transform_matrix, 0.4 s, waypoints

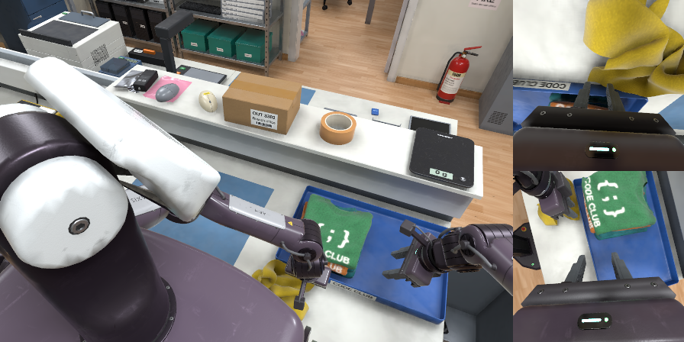R 521 -277 196, 20 44 -88, 98 -16 14, 48. L 489 -87 42, 34 1 -94, -1 100 1, 30. Base. Camera -11 -156 975, 64 29 -72, 41 -91 -1
right matrix: 0.081 0.977 0.200 0.521 0.885 -0.162 0.437 -0.277 0.459 0.141 -0.877 0.196; gripper: 0.048
left matrix: -0.940 -0.009 0.342 0.489 -0.007 1.000 0.008 -0.087 -0.342 0.005 -0.940 0.042; gripper: 0.030
base: 0.000 0.000 0.000

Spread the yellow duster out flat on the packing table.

right matrix: 0.081 0.977 0.200 0.521 0.884 -0.163 0.437 -0.277 0.460 0.141 -0.877 0.196
left matrix: -0.938 -0.010 0.346 0.491 -0.009 1.000 0.005 -0.080 -0.346 0.001 -0.938 0.017
